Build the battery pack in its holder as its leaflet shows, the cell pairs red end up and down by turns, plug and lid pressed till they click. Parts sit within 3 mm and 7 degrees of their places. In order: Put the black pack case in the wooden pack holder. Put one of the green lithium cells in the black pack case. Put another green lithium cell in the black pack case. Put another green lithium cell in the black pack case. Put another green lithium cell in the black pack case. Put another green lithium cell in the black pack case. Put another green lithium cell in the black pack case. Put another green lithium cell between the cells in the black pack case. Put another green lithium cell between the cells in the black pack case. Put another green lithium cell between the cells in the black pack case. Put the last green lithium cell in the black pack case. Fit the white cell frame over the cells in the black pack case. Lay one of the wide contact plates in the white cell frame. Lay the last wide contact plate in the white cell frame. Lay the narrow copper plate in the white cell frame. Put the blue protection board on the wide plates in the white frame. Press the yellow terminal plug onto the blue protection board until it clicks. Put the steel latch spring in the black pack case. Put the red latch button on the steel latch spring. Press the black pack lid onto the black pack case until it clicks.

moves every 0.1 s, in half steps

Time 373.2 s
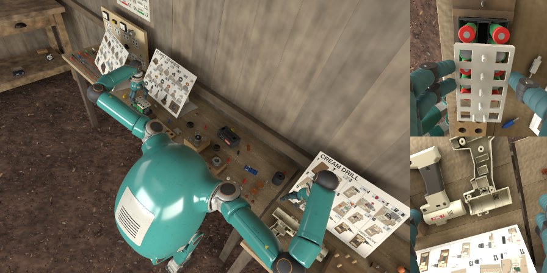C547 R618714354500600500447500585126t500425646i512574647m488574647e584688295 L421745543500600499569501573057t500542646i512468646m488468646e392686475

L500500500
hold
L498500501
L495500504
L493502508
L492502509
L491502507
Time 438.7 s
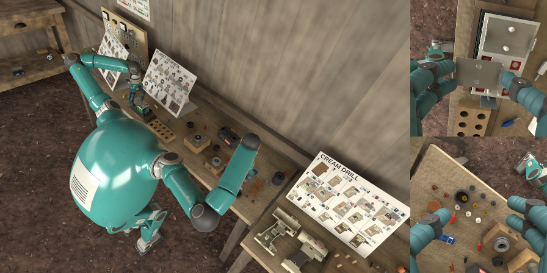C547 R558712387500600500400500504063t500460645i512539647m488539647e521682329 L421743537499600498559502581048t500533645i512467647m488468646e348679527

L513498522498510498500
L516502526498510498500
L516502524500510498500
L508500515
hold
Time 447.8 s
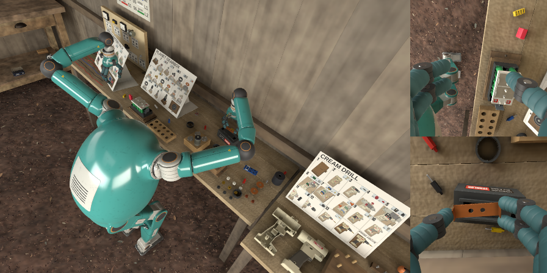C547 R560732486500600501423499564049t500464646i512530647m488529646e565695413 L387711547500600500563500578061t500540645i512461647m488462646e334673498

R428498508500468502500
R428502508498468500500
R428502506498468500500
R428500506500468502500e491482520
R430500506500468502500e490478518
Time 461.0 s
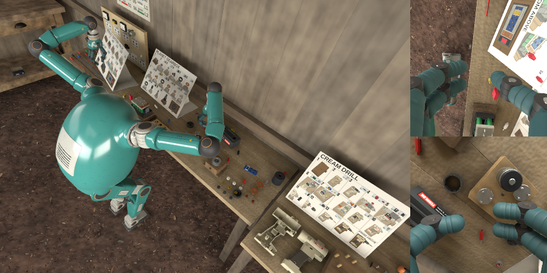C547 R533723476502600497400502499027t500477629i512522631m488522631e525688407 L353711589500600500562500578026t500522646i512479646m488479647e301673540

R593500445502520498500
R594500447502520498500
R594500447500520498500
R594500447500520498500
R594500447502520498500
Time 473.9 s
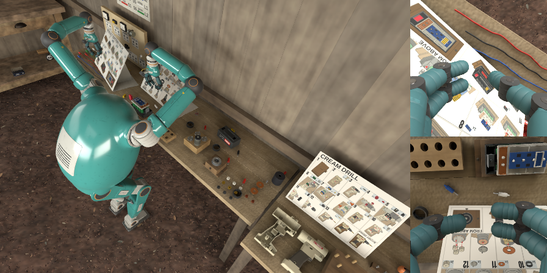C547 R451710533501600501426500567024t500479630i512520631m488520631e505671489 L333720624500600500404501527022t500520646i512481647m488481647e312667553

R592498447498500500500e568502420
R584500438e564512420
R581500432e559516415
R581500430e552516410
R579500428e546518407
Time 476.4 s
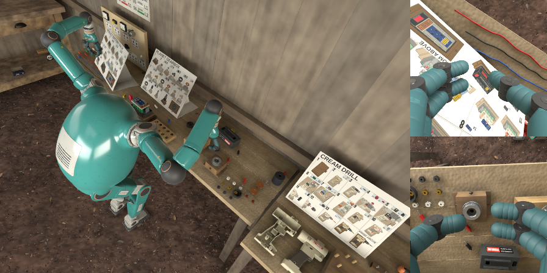C547 R526712430500600500426500567024t500479630i512520631m488520631e492686372 L333720624500600500404500527022t500520646i512481647m488481647e312667553

hold
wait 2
B500497500
B500494500
B500490500
B500485500
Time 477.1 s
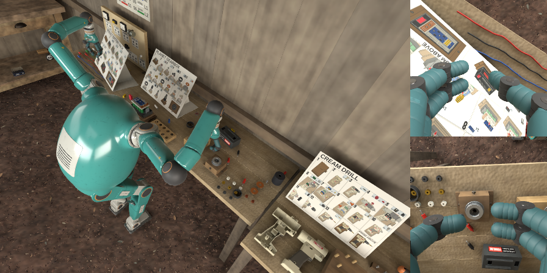C547 R528712429501600500426501567024t500479630i512520631m488520631e493685370 L334720623500600500404500527022t500520646i512481647m488481647e313667551

B500481500
B500478500
B500475500
B500472500
B500469500
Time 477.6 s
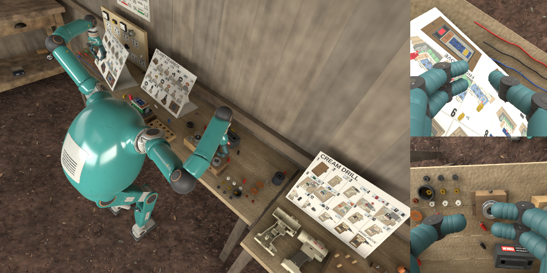C547 R537712420501600500426501567024t500479630i512520631m488520631e503685362 L344720614500600500404500527022t500520646i512481647m488481647e323667542

B500466500
B500465500
B500464501
B500463501
B500462500
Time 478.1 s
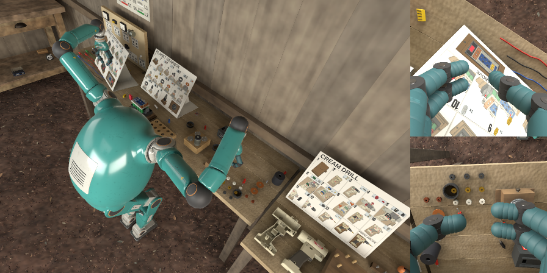C547 R552712407501600500426501567024t500479630i512520631m488520631e517685349 L358720601500600500404500527022t500520646i512481647m488481647e337667529

B500463500
B501464500
B501465500
B500466500
B500468500
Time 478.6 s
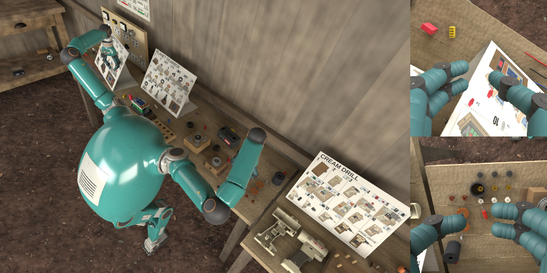C547 R567712394500600500426500567024t500479630i512520631m488520631e532685336 L373720588500600500404500527022t500520646i512481647m488481647e352667516

B500470500
B500473500
B500477500
B500481500
B500485500
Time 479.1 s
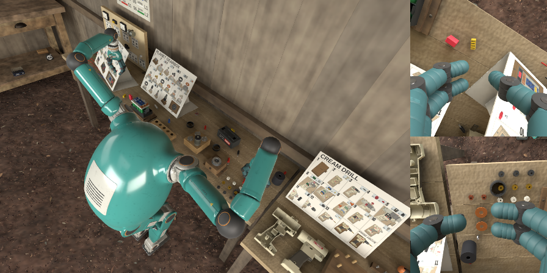C547 R577712385500600500426500567024t500479630i512520631m488520631e543685326 L383720578500600500404500527022t500520646i512481647m488481647e362667507

B500488500
B500492500
hold
hold
hold
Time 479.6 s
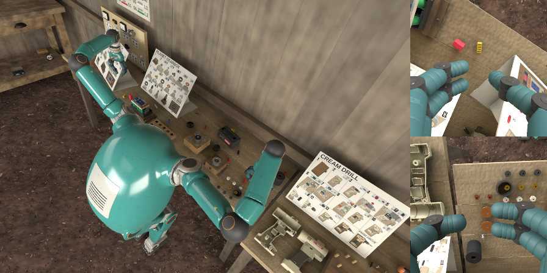C547 R580712382500600500426500567024t500479630i512520631m488520631e545685324 L386720576500600500404500527022t500520646i512481647m488481647e365667504

hold
hold
hold
hold
L500526500
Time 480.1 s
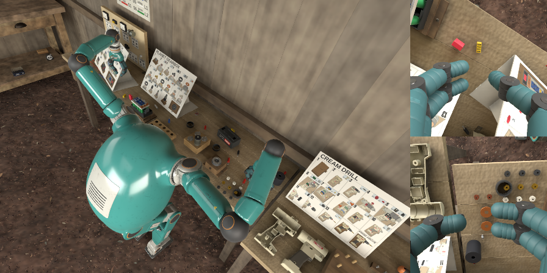C547 R580712382501600500426500567024t500479630i512520631m488520631e545685324 L386720576500600500404500527022t500520646i512481647m488481647e365667504

L502554500
L504578499
L504594499
L504602499
L502596500e497520519
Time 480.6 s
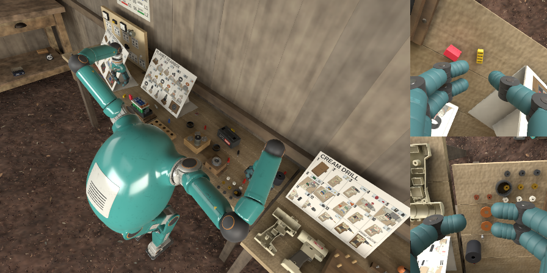C547 R580712382501600500426500567024t500479630i512520631m488520631e545685324 L386742576500600500404500527022t500520646i512481647m488481647e364669506

L502576500
L502552500
L500526500
hold
L500500500
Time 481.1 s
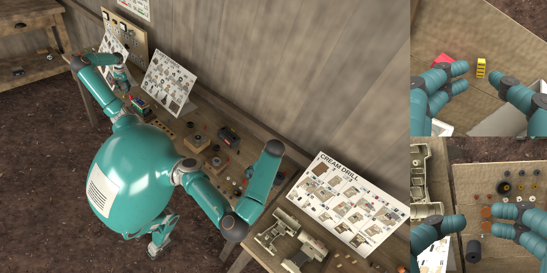C547 R580712382501600500426500567024t500479630i512520631m488520631e545686324 L387754576500600500404500527022t500520646i512481647m488481647e364671509

hold
L500502500
L497516508500504500500
L494532515500508500500
L494536515500508500500
L497532508
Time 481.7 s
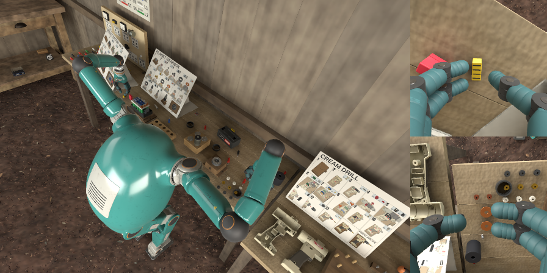C547 R580712382501600500426500567024t500479630i512520631m488520631e545686324 L385761579500600500405500532022t500520646i512481647m488481647e365674512

L500528502
L500526498
L500516498
hold
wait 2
Lt500495500i500505500m500505500
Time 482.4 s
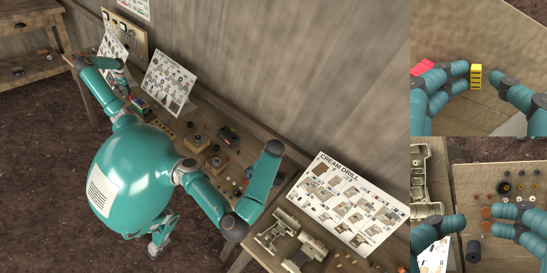C547 R580712382501600500426500567024t500479630i512520631m488520631e545686324 L386765578500600500405500532022t500520646i512481647m488481647e365675514

hold
Lt500494500i500505500m500505500
Lt500495500i500505500m500506500
Lt500495500i500505500m500505500
Lt500499500i500501500m500501500
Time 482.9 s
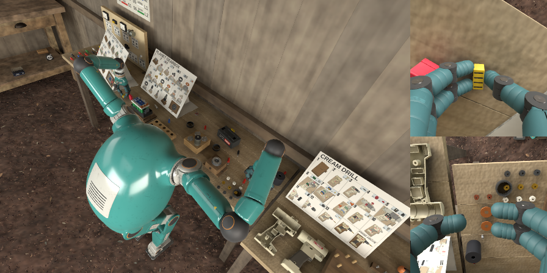C547 R580712382501600500426500567024t500479630i512520631m488520631e545686324 L386765578500600500405500532009t500513646i512487647m488487647e365675514

Lt500491496i500506497m500506497
Lt500483491i500513494m500513494
Lt500477488i500517492m500517492
hold
L500488500500502500500t500479489i500517492m500517492
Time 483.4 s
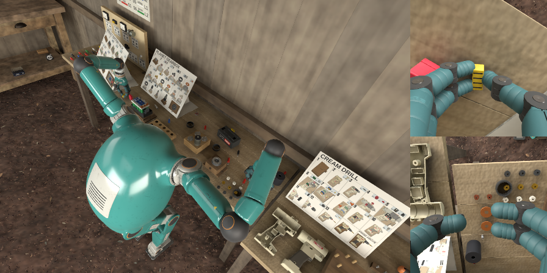C547 R580712382501600500426500567024t500479630i512520631m488520631e545686324 L386765578500600500405500532006t500511645i512488646m488488646e365675514

L500468500500506500500
L502454498500522500500
L505454495500546500500e490498485
L507456493500564500500
L507456493500570500500
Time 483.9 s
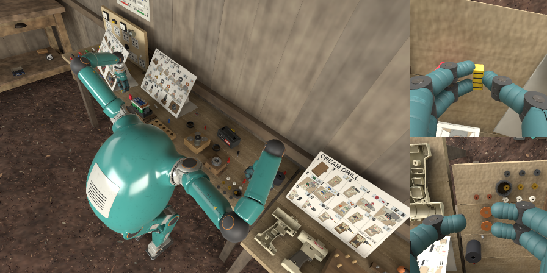C547 R580712382501600500426501567024t500479630i512520631m488520631e545686324 L387753577500600500424500565006t500511645i512488646m488488646e363674510

L507456493500572500500
L509456493500572500500
L509458493502570500500
L509458493502570498500e489506491
L509460491500570498500e489510493
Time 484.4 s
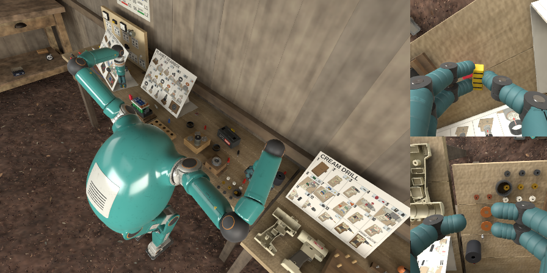C547 R580712382501600500426500567024t500479630i512520631m488520631e545685324 L389741575500600500481500598006t500511645i512488646m488488646e361673507

L513464490500570500500e493506495
L516472486500572500500e493504495
L520478481500572500500e493504493
L525486476500570500500e493504493
L528492472500570500500e493506493
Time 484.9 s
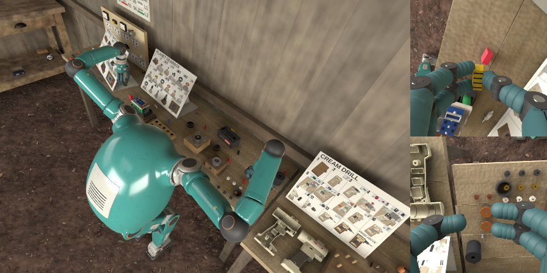C547 R580712382501600500426501567024t500479630i512520631m488520631e545686324 L395735570500600500547500588006t500511645i512488646m488488646e359675505

L530496470500570500500e491506493
L532500469500570498500e493508495
L532500469500570498500e494508497
L532500469500570500500
L532500469500570500500
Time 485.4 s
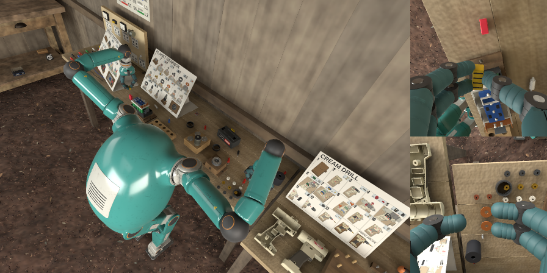C547 R580712382501600500426500567024t500479630i512520631m488520631e545685324 L404734562499600500592500540006t500511645i512488646m488488646e357676503

L534500469500570498500
L534500469500570498500
L534500469500572500500
L534502467500572500500e497514510
L536502467500570498500e497516510
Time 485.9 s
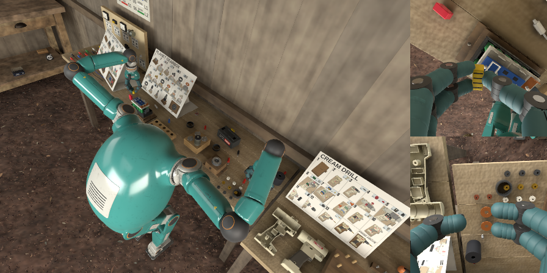C547 R580712382501600500426500567024t500479630i512520631m488520631e545685324 L413735553500600500596500473006t500511645i512488646m488488646e356679504

L530508472500568498500e499512510
L520514481500568500500e501510510
L511522488500554500500e499508506
L505530495498532500500
L502526500500514500500
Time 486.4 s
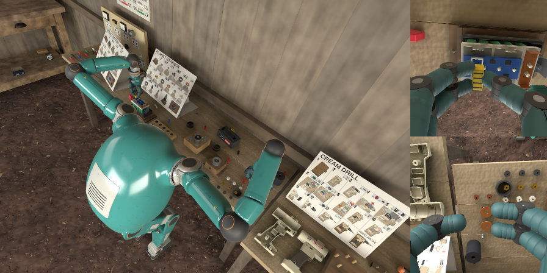C547 R580712382501600500426500567024t500479630i512520631m488520631e545685324 L417740549500600500574500432006t500511645i512488646m488488646e356681507

L500514498
hold
L500498500500500500500
hold
L500500502
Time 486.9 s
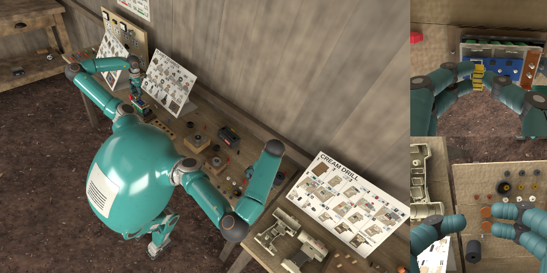C547 R580712382501600500426500567024t500479630i512520631m488520631e545685324 L417741549500600500573500432006t500511645i512488646m488488646e356681506

L500502502500500502500
L498504502503500506500
L498504502503500510500
L500504502503500508500
L500502502501500506500
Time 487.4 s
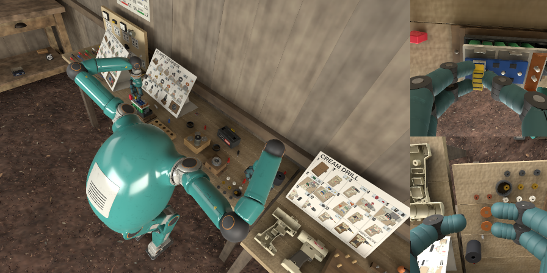C547 R580712382501600500426501567024t500479630i512520631m488520631e545685324 L417742549494600502573506432006t500511645i512488646m488488646e357681508

L500502500501500504500
L500502500
L500502500
L500504500
L500506500
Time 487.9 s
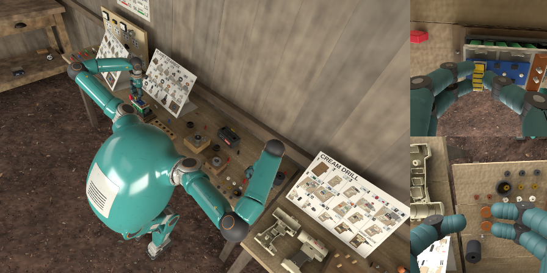C547 R580712382501600500426500567024t500479630i512520631m488520631e545685324 L417743549493600502573507432006t500511645i512488646m488488646e358681509

L500506500
L500504500
hold
hold
L500504500
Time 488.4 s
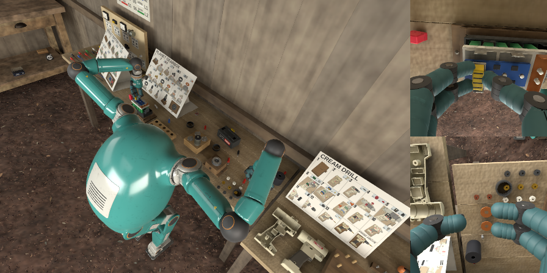C547 R580712382501600500426500567024t500479630i512520631m488520631e545685324 L417744549493600502573507432006t500511645i512488646m488488646e358681509

L500510500
L500512500
L500516500
L500520500
L498522500
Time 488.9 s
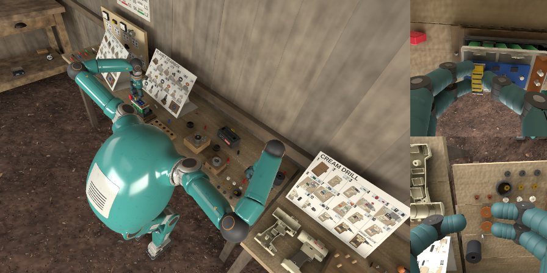C547 R580712382501600500426500567024t500479630i512520631m488520631e545685324 L417744549493600503573507432006t500510644i512487646m488488646e358681509

L498522500
hold
hold
L498514500
L498506500
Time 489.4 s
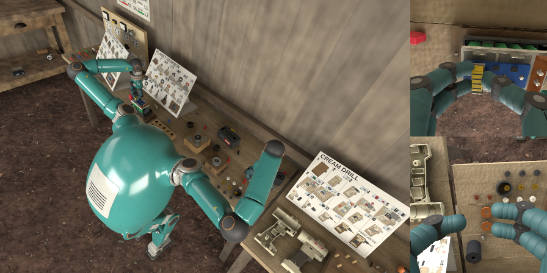C547 R580712382500600500426500567024t500479630i512520631m488520631e545685324 L417744549493600503573507432006t500510644i512487646m488488646e358681509

L498498500
L498492500
hold
hold
hold
L500504502
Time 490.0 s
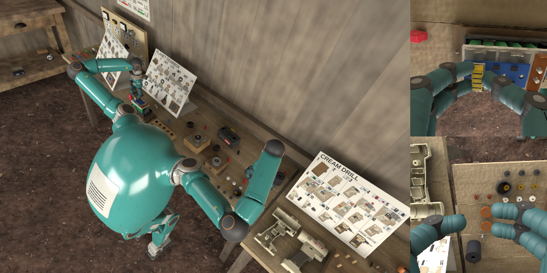C547 R580712382501600500426500567024t500479630i512520631m488520631e545685324 L417743549493600502573507432006t500511644i512487646m488488646e358681509

L500508500
L500506500
hold
hold
Rt500498502i500502502m500502502
Rt500488510i500513510m500513510
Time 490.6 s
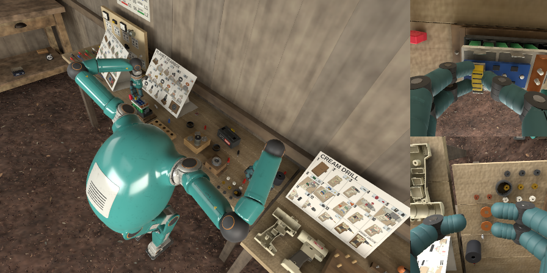C547 R580712382501600500426500567025t500479630i512520631m488521632e545685324 L417744549493600502573507432006t500511644i512487646m488488646e358681509

Rt500470517i500533517m500532517
Rt500457513i500541513m500541513
Rt500460505i500535505m500535505
hold
Rt500488498i500512498m500513498
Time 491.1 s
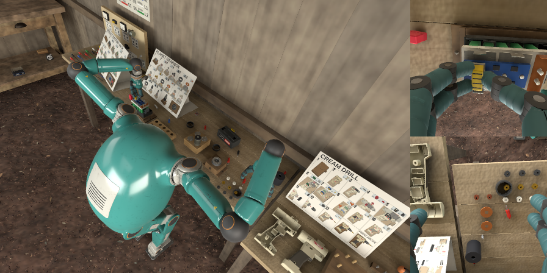C547 R580712382501600500426500567121t500429647i512567648m488567648e545685324 L417744549493600502573507432006t500511644i512487646m488488646e358681509

Rt500496499i500507499
Rm500504499
Rt500497498i500501500m500500499
Rt500507503m500494502
Rt500507503
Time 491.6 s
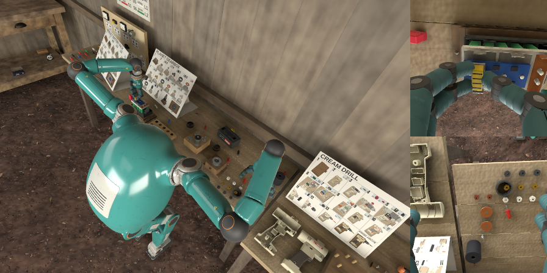C547 R580712382501600500426500567126t500425645i512574647m488572647e545685324 L417744549493600502573507432006t500511644i512487646m488488646e358681509

Rm500494502
Rt500507503m500494502
Rt500507503m500494502
Rt500507503m500494502
Rt500507502m500494502
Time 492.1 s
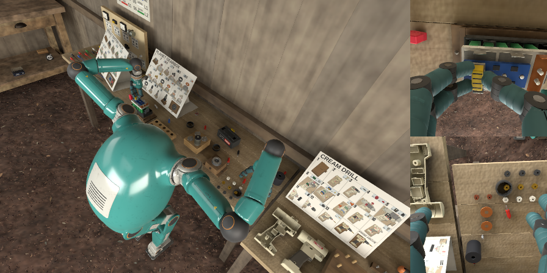C547 R580712382501600500426500567114t500437651i512574647m488563650e545685324 L417744549493600502573507432006t500511644i512487646m488488646e358681509

Rt500507502m500494501
Rt500507502m500494501
Rt500507502m500494501
Rt500507502m500494501
Rt500506501m500494501
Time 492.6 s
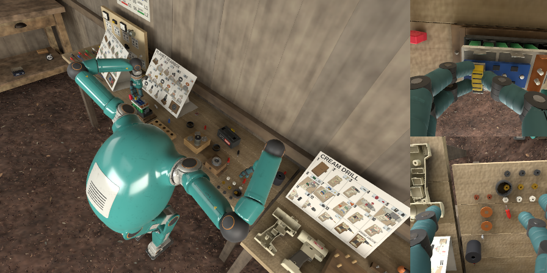C547 R580712382501600500426500567099t500447654i512574647m488554652e545685324 L417744549493600502573507432006t500511644i512487646m488488646e358681509

R507506509500502500500m500494501 Lt500489495i500509497m500509497
R522518527500506500500m500494501 Lt500501500i500501500m500501500
R539530545500508500500t500502500m500494501 Lt500501500i500499500m500499500
R551542562500512500500t500503500m500494500 Lt500502500i500497500m500497500
R558548571500514500500m500494500 Lt500503500i500496500m500496500
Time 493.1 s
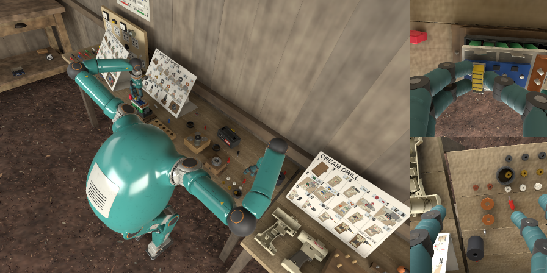C547 R587718391500600500430500572090t500453654i512574647m488546653e553684330 L417744549493600502573507432010t500513645i512486646m488486647e358681509

R561550574500514500500t500503500m500494500 Lt500506500i500495500m500495500
R561550574500514500500t500503500m500494500 Lt500506500i500497500m500497500
R563550574502514498500t500503500m500494500
R558556569502516498500t500503500m500494500 L500490500
R551566562500516498500t500503500m500494500 L500470500
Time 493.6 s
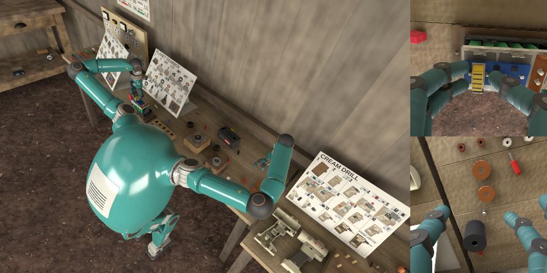C547 R604733412499600500441500581081t500457654i512574647m488537653e571687346 L417743549493600502573507432021t500520645i512482646m488482647e358681509

R541580547500514498500 L498450498
R526592531502514500500t500502500 L493438495500500498500
R515586518502512500500t500502500m500498500 L486436490499500496500e490504485
R507568509502508498500 L479442483497500496500e487506480
R503542504t500502500 L475448481497500496500
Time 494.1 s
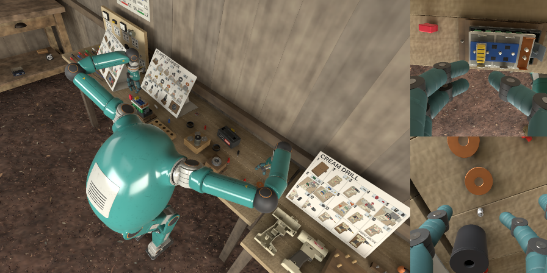C547 R611755420500600500451500587076t500460654i512574647m488532653e577693353 L414728547495600502573505432021t500520645i512482646m488482647e356681505

R500516500 L475450479497500496500
R500502500500500500500 L475450477497500496500
Rt500501500 L473450478497500496500
L475456481
L482464484500500498500
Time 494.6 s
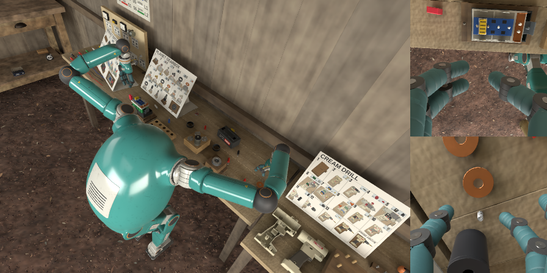C547 R611757420500600500451500587074t500462654i512574647m488532653e577693354 L408714541499600500573501432021t500520645i512482646m488482647e352681498

Rt500501500 L488476489500500498500
hold
hold
hold
L500500500
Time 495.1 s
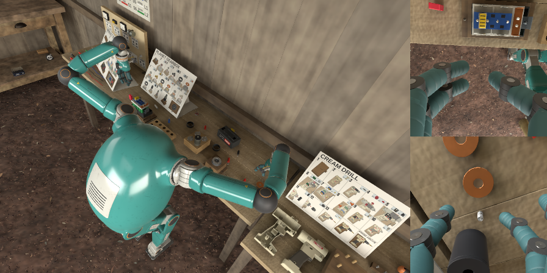C547 R611757420500600500451500587073t500462654i512574647m488532653e577693354 L406711540500600500573500432021t500520645i512482646m488482647e352681497

Rm500502500
Rm500500499
hold
Rm500498500
Rm500497500
hold
Rm500499500
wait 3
Rt500508492i500458501m500500494
Rt500499492i500465501m500506494
hold
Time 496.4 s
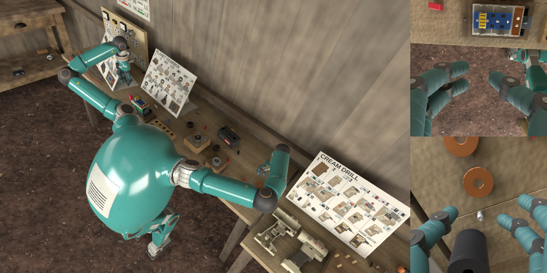C547 R611757420500600500451500587056t500467651i512552650m488529649e577693354 L406711540500600500573500432021t500520645i512482646m488482647e352681497

Rt500496496i500492497
Rt500499498
hold
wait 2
Rt500512501i500515500m500490501
Ri500513500
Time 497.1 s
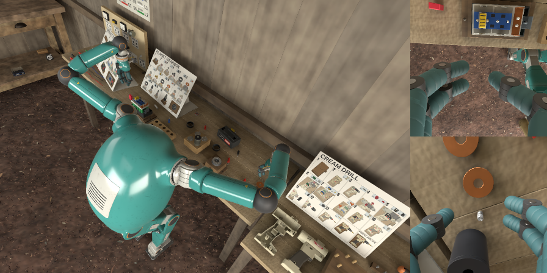C547 R611757420500600500451500587054t500466645i512539647m488534647e577693354 L406711540500600500573500432021t500520645i512482646m488482647e352681497

Rt500512501i500511500m500490500
Rt500513500i500507501m500490500
Ri500505501m500493499
Ri500505501
Ri500505500
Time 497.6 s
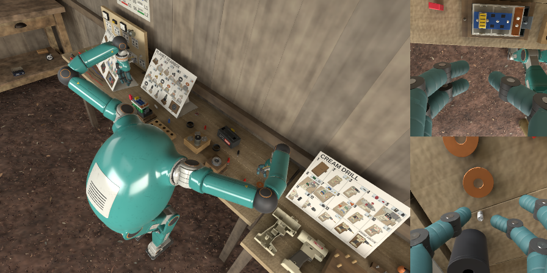C547 R611757420500600500451500587036t500484646i512553648m488521647e577693354 L406711540500600500573500432021t500520645i512482646m488482647e352681497

Ri500505501
Ri500505500
Ri500505500
Ri500505500
Ri500505500
R502500500i500502500
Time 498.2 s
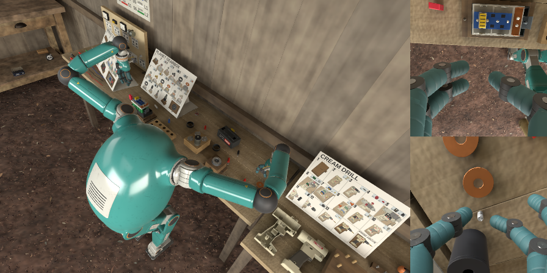C547 R611757420500600500451500587040t500484646i512563648m488520646e577693354 L406711540500600500573500432021t500520645i512482646m488482647e352681497

R513508504i500502500
R522518511
R517524510i500502500
R511524505i500502500
R505522503
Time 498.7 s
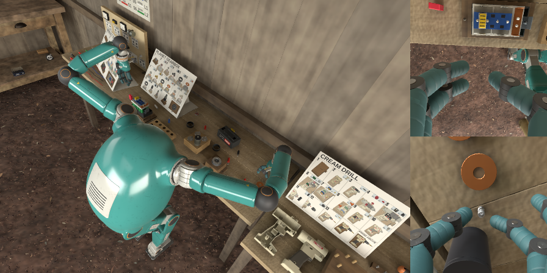C547 R615761422500600500451500587042t500484646i512566648m488520646e579696356 L406711540500600500573500432021t500520645i512482646m488482647e352681497

R500520502i500502500
R500512500
R500504500i500502499
Ri500502499
hold
Rt500503500i500501500m500498500
